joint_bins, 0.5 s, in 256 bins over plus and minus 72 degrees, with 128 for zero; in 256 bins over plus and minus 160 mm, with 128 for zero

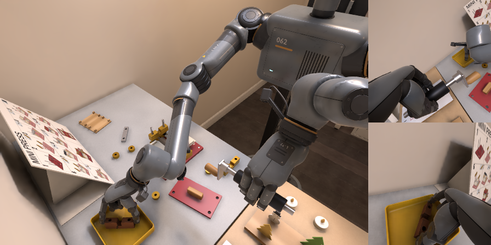R joints 62 20 -61 48 26 -64 107, 797 -131 32, 24 23 -94, 64 -77 -2, 55, tips 17 -1 124, 28 97 126, 6 45 63, -14 43 56. L joints 75 71 -57 105 -111 76 -127, 576 135 245, 0 -1 -100, -100 0 0, 24, tips 17 -25 124, 25 -65 125, 6 -65 124, -14 -65 121. Torso joints 668. Base. Camera 848 213 666, -50 -53 -68, -71 71 -3

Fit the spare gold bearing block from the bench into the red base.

126 141 130 157 131 113 126 182 128 118 126 128 134 126 128 126 134 128 125 133 128 128 128 128 128 128 128 23 128 128 128 128 128 128 128 128 128 128 128 128 128 128 128 128
